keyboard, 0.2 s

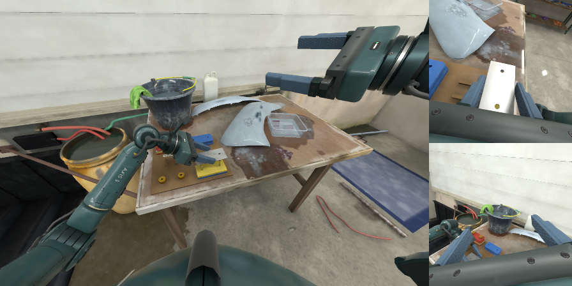R 140 51 302, -70 7 71, 63 -39 67, 110. L -20 350 358, 78 57 25, 30 0 -95, 54. Base. Camera 435, 0 64 77, 100 0 0

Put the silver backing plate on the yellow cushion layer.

L> d2 s7 x14
